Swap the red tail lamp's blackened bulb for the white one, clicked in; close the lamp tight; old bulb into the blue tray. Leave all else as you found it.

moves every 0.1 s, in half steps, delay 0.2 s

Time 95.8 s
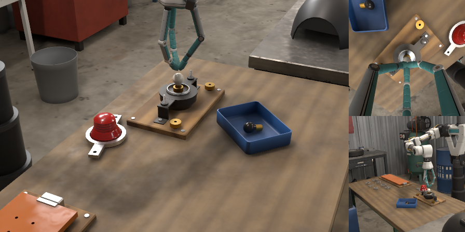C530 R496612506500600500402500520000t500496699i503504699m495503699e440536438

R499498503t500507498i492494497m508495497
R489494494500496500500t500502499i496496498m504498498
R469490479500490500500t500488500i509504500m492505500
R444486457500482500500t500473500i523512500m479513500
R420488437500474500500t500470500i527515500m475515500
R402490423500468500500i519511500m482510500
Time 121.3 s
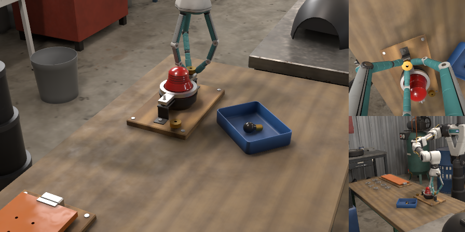C530 R504622523497600495504495400020t500485699i515508699m486509700e448536460

R499498503494658492500
R498498501496658491500
R498498501496658491500i484493494m513489494
R498498501494658492500
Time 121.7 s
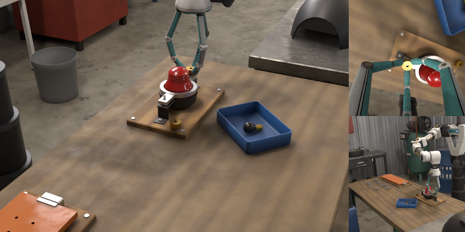C530 R504622523497600495426495433020t500485699i515508699m486509700e447537460

R498498501494658492500
R498498501494658492500e496518506
R496498502494658492500m514491495
R496498502494658492500
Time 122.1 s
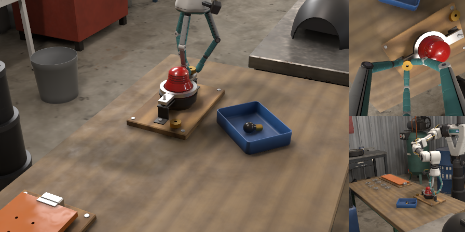C530 R504622523498600495403499524019t500485699i515508699m485507699e447539460

R497498503494658492500
R497498503494658492500t500512496i483492493m516491494
R497498503496658491500t500514495i480491492m518490493
R497498503496658491500t500516494i478490491m520489492
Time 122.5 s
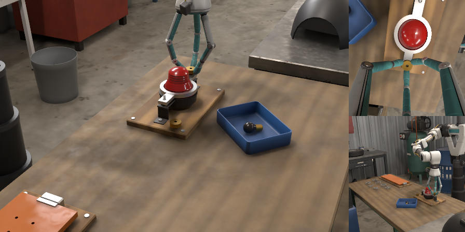C530 R504622522498600494455504589019t500485699i515508699m486507699e446542461

R497498503497632493500
R497498503498586496500
Rt500515495i478489491
hold
